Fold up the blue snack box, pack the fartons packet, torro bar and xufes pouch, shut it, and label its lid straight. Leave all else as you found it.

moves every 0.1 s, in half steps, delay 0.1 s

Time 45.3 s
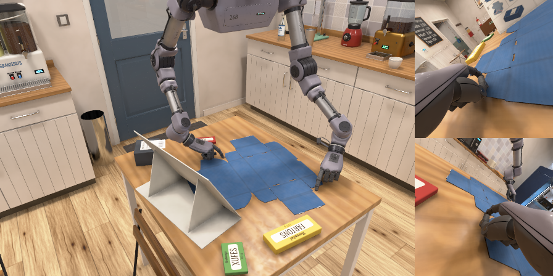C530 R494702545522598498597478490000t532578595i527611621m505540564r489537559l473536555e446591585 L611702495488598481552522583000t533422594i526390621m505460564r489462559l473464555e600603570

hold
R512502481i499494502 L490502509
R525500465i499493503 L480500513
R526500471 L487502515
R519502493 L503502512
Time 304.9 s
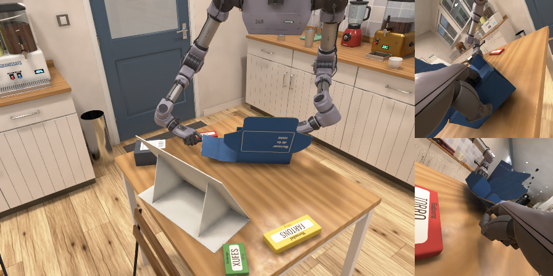C530 R477696567534592482581462455000t533578594i526610621m505540564r489537558l473536555e478608629 L586680548471596505594529485034t515475624i523426625m505428625r487428622l467428609e638613612

Li500501500m500499500r500498500
hold
hold
hold
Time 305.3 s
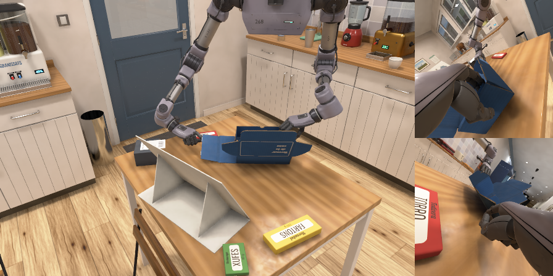C530 R477696567534592482581462455000t533578594i526610621m505540564r489537558l473536555e478608629 L586673548471596505594529485044t515482625i523423625m505423625r487423622l466423609e639612614

R498504500
R498510499
R498512499
R498512499
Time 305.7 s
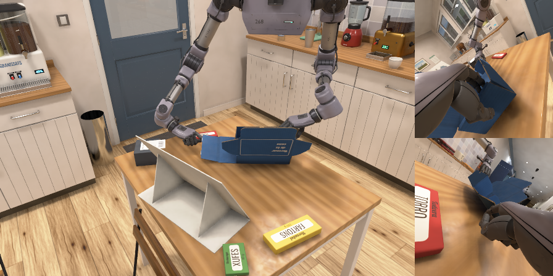C530 R477697567534592482581462455000t533578594i526610621m505540564r489537558l473536555e478608628 L586673548471596505594529485044t515482625i523424625m505423625r487423622l466423609e639612614

R496512499
R494512499
R494512499
R493510497
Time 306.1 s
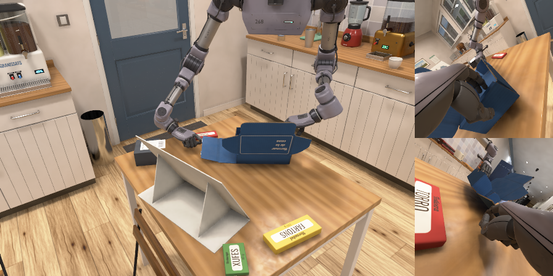C530 R476700566534592482581462455000t533578594i526610621m505540564r489537558l473536555e478609625 L586673548471596505594529485044t515482625i523424625m505423625r487423622l466423609e639612614

R491508498
R489508498
R489506498
R489506498
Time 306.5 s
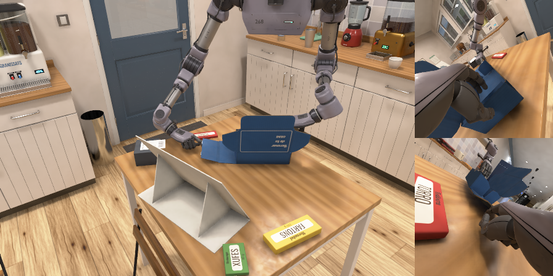C530 R474702566534592482580462455000t533578594i526610621m505540564r489537558l473536555e477609621 L586673548471596505594529485044t515482625i523424625m505423625r487423622l466423609e639612614

R489506498
R489506498
hold
hold
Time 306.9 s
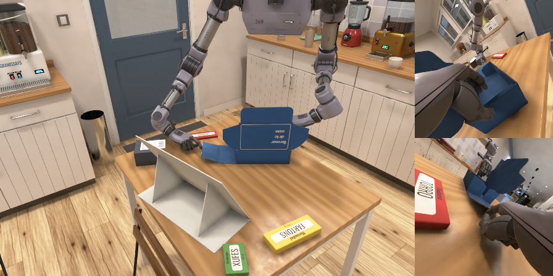C530 R472703566534592482580462455000t533578594i526610621m505540564r489537558l473536555e476609616 L586673548471596505594529485044t515482625i523424625m505423625r487423622l466423609e639612614

hold
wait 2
R498500500
hold
R498500499
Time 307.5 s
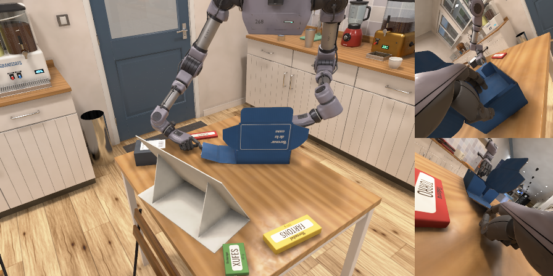C530 R472703566534592482581462455000t533578594i526610621m505540564r489537558l473536555e476609616 L586674548471596505594529485044t515482625i523424625m505423625r487423622l466423609e639612614

hold
hold
hold
L500500498
R502500500 L501500496 B499499501
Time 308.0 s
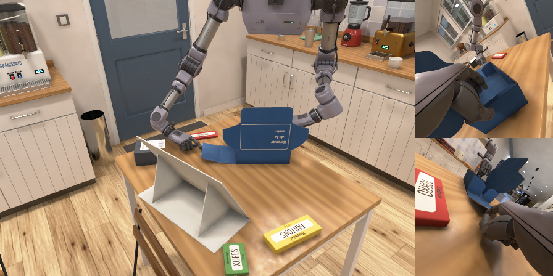C530 R471703566534592482581462455000t533578594i526610621m505540564r489537558l473536555e476609615 L586674548471596505594529485044t515482625i523424625m505423625r487423622l466423609e639612614

L500500492500502500500 B498497503
R504500499500502500500 L502500491 B496495505
R503500497 L501500487500502500500 B495494507
R505500497500504500500 L505500485500504500500 B494493508
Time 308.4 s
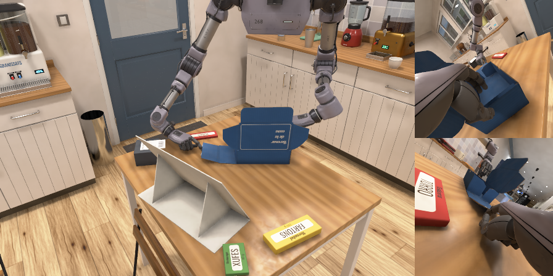C530 R471703566534592482581462455000t533578594i526610621m505540564r489537558l473536555e475609616 L586673548471596505594529485044t515482625i523424625m505423625r487423622l466423609e639613614

R507500496500504500500 L505500478500504500500 B493492510
R507500496500504500500 L505500476500504500500 B491490511
R507500496500506500500 L503500477500504500500 B491489512
R507500494500506500500 L504500474500506500500 B490489512
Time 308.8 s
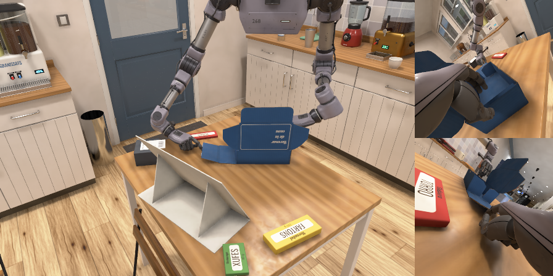C530 R472703566534592482581462455000t533578594i526610621m505540564r489537558l473536555e474609619 L586673548471596505594529485044t515482625i523424625m505423625r487423622l466423609e638614614

R507500494500506500500 L503500470500506500500 B490488513
R511500493500506500500 L505500468500506500500 B490487514
R509500496500506500500 L505500470500506500500 B489487515
R508500492500506500500 L505500470500506500500 B489487515
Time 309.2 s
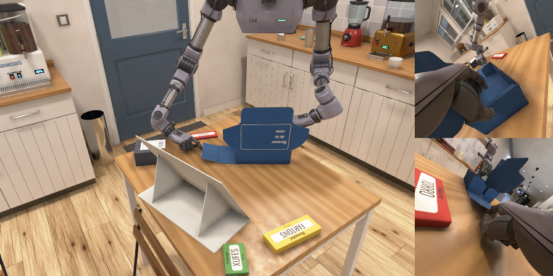C530 R471703566534592482581462454000t533578594i526610621m505540564r489537558l473536555e471610624 L585674548471596505594530485044t515482625i523424625m505423625r487423622l466423609e635616615

R511500493500506500500 L507500470500506500500 B489487515
R509500496500506500500 L505500470500506500500 B490487514
R508498492498506500500 L503500470500506498500 B490488513
R509500494 L506500472500504498500 B490488513
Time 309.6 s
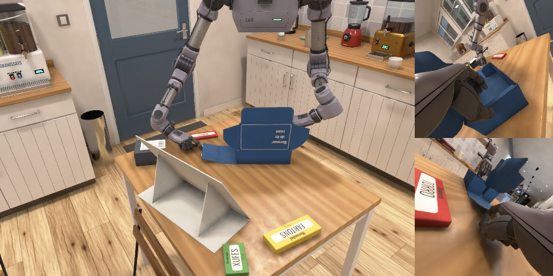C530 R471703566534592482581462454000t533578594i526610621m505540564r489537558l473536555e467610627 L586673548471596505594530484044t515482625i523424625m505423625r487423622l466423609e632618616

R509500496500504500500 L505500476500504500500 B491490512
R507500496500506500500 L505500476500504500500 B492490511
R507500496 L503500479500504500500 B493491510
R505500495500504500500 L502500483500504500500 B493492509
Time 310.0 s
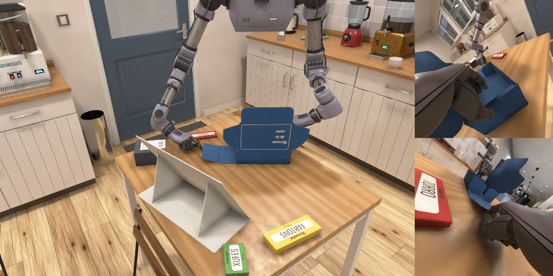C530 R471703567534592482580462455000t533578594i526610621m505540564r489537558l473536555e465611630 L586674548471596505594529485044t515482625i523424625m505423625r487423622l466423609e628618617

R505500497 L503500485 B494494507
R506502499 L504498489500502500500 B496496505
L502498491 B498497503
hold
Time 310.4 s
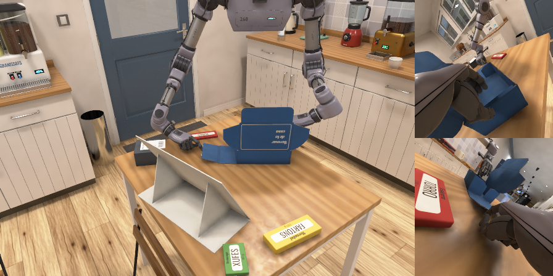C530 R471703567534592482581462455000t533578594i526610621m505540564r489537558l473536555e463611632 L586673548471596505594529485044t515482625i523424625m505423625r487423622l466423609e626619617

hold
hold
R502500500
R500498500500502500500
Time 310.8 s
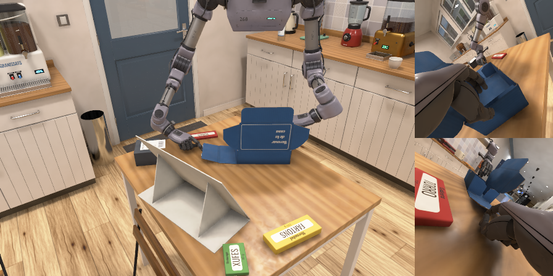C530 R471703567534592482581462455000t533578594i526610621m505540564r489537558l473536555e462611632 L586673548471596505594529485044t515482625i523424625m505423625r487423622l466423609e626619617

R500500500
R500500500
hold
hold
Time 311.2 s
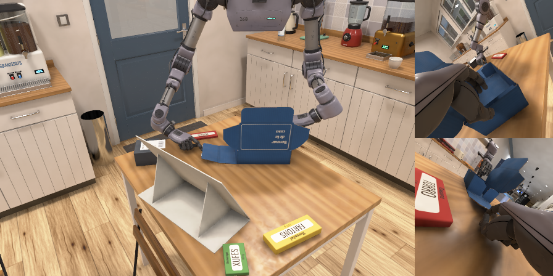C530 R471703567534592482580462454000t533578594i526610621m505540564r489537558l473536555e462611632 L586673548471596505594529485044t515482625i523424625m505423625r487423622l466423609e626619617

hold
L499502502499496494500t500502500i500499500m500499500r500498500l500499500
L499504506499492488500t500506500i500495500m500495500r500495500l499495500
L498504509499490486500t500509500i501492500m500492500r499492500
L500504508499490486500t500511500i501489500m500489500r499490500l498490500
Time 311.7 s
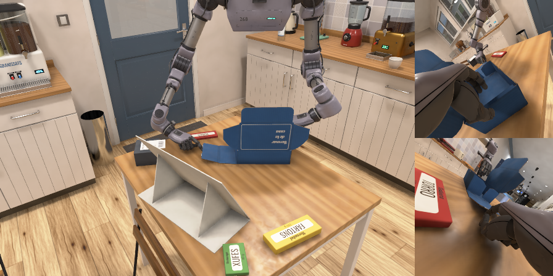C530 R471703567534592482580462454000t533578594i526610621m505540564r489537558l473536555e462611632 L586674549475597504596526487047t515484625i523422625m505422625r486422622l465421609e624619619

L499504506498490484500t500511500i501489500m500489500r499489500l498490499
L499506506496492484500t500512500i501489500m500489500r499489500l498490498
L499508504497496488500t500512500i501489500m500489500r499489500l498492497
L499512504500498490500t500512499i501491500m500489500r499490500l498493497
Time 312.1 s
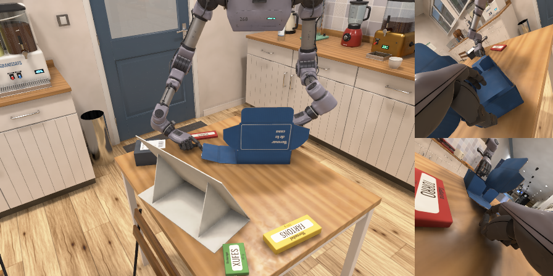C530 R471703567534592482580462454000t533578594i526610621m505540564r489537558l473536555e462611632 L586675550485599501599515493073t515497625i525409626m505409625r485409622l463410609e619619623

L499514502500500492500t501510498i501492499m500489500r499489500l498492496
L499514502500500492500t501507498i501495499m500492500l498493496
L499514502500500490500i501495499m500495500r500495500
L499514502498500490500t500502500l499496498
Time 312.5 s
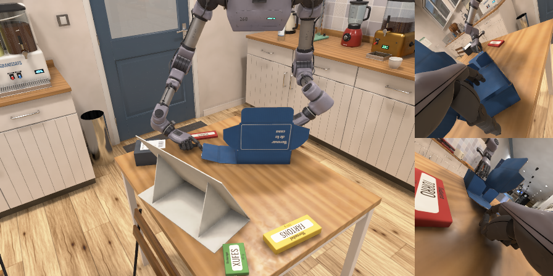C530 R471703567534592482580462454000t533578594i526610621m505540564r489537558l473536555e462611632 L586678551491600501599509494096t515510623i526398625m505396625r484396622l461402605e615619624

L499516502498500492500
L499516504500500492500
L500522502
L498528500
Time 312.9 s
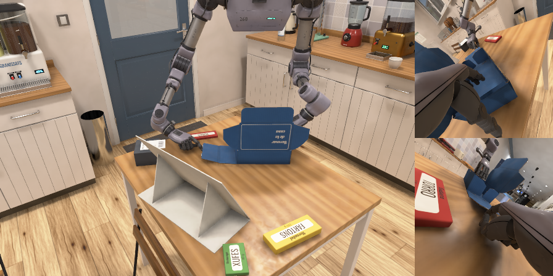C530 R471703567534592482580462454000t533578594i526610621m505540564r489537558l473536555e462611632 L586681551497600500600503494096t515512623i526395624m505394625r484394622l460398603e611619625

L500530500
L500530500
L500530500
L500530500
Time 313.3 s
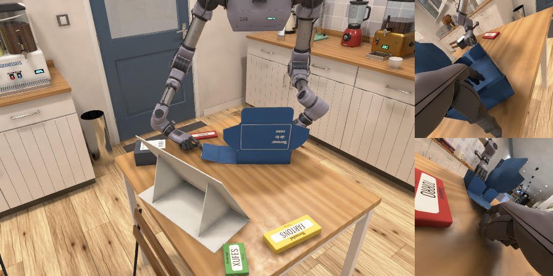C530 R471703567534592482580462454000t533578594i526610621m505540564r489537558l473536555e462611632 L586687551498600500600502494096t515512623i526395624m505394625r484394622l460398603e610619623

L500532500
L500530500
L500524500
L500518500
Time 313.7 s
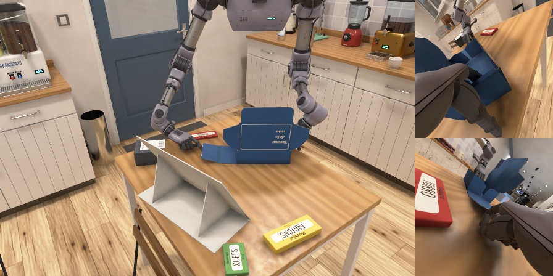C530 R471703567534592482580462454000t533578594i526610621m505540564r489537558l473536555e462611632 L586693551498600500600502494096t515512623i526395624m505394625r484394622l460398603e610620622

L500516500
L500514500
L502510500
hold
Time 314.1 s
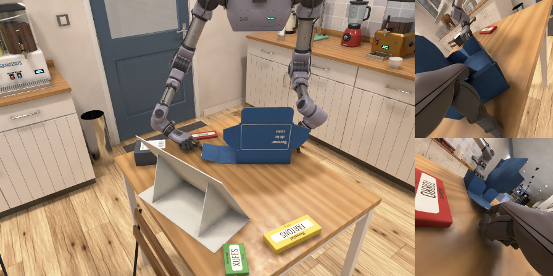C530 R471703567534592482580462454000t533578594i526610621m505540564r489537558l473536555e462611632 L586696551498600500600502494096t515512623i526395624m505393625r484394622l460398603e610620621

hold
hold
R503496495500492502500
R506492490501486504500 Lm500501502
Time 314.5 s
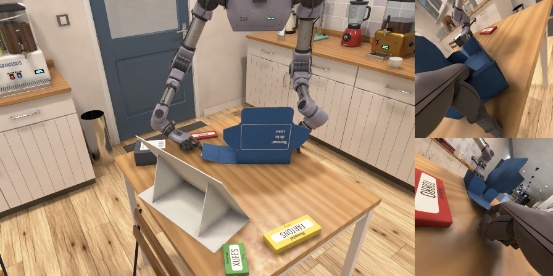C530 R471703567534592482580462454000t533578594i526610621m505540564r489537558l473536555e462611632 L586696551496600500600504494096t515512623i526395624m505393624r484394622l460398603e611620620

R509486488499486504500
R508480490500490502500
R509472488500492500500
R510466483500492500500
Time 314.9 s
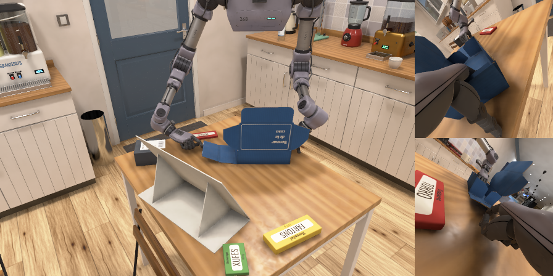C530 R473701565533593485585464462000t533578594i526610621m505540564r489537558l473536555e463611631 L586696551496600500600504494096t515512623i526395624m505393625r484394622l460398603e611620620

R517464484500492500500 Lm500501501
R519464483500490500500
R522464480500488500500
R526462478500486500500
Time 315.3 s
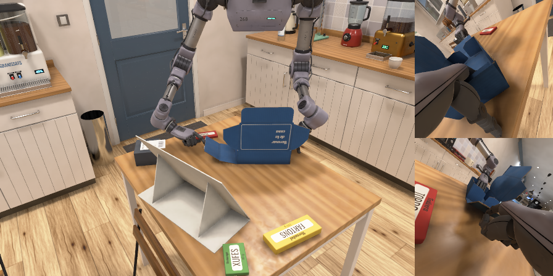C530 R476694562534593487587464467000t533578594i526610621m505540564r489537558l473536555e463611633 L586696551496600500600504494096t515512623i526395624m505393625r484394622l460398603e611620620

R534458478500484498500
R542452478499482496500
R553446479500480498500
R562442483502480500500
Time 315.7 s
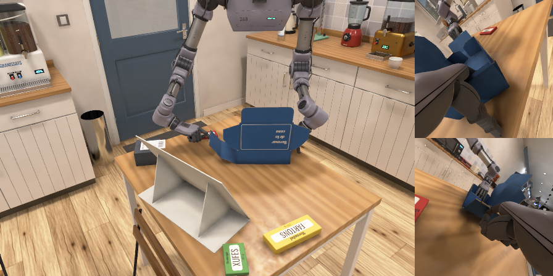C530 R483685557536593490590463477000t533578594i526610621m505540564r489537558l473536555e465612632 L586696551496600500600504494096t515512623i526395624m505394625r484394622l460398603e611620620

R569446486502484500500 L500508500
R575452486500486500500
R578460490500490498500i500502499
R576466492500492498500
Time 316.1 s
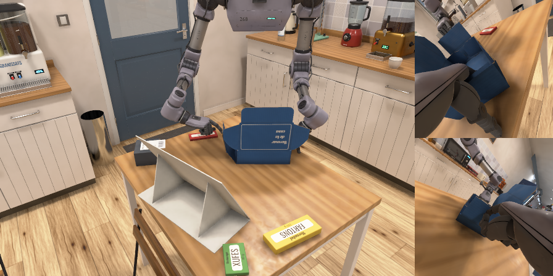C530 R497674554536593495592463488000t533578594i526609622m505540564r489537558l473536555e473615631 L586696551496600500600504494096t515512623i526395624m505394625r484394622l460398603e611620620

R549480497i500503499
hold
hold
hold
